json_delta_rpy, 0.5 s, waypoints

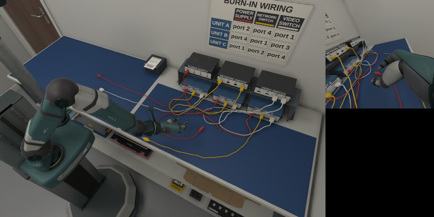R 494 465 971, 8 85 -51, 100 -9 0, 16, tips 15 25 124, 15 68 125, 7 43 74. Base. Camera 775 -38 1819, -38 49 -78, 86 50 -10

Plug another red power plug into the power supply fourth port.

{"arm": {"position": {"x": 68.1, "y": 0.4, "z": -73.5}, "rotation": {"roll": -0.2, "pitch": 0.1, "yaw": -4.0}, "thumb": {"thumb_x": -0.1, "thumb_y": -0.3, "thumb_z": 0.2}, "index": {"index_x": -0.1, "index_y": 0.2, "index_z": 0.0}, "middle": {"middle_x": 0.0, "middle_y": 0.1, "middle_z": 0.2}}, "base": {"forward": 0.6, "left": 0.0, "turn_left": 0.0}}
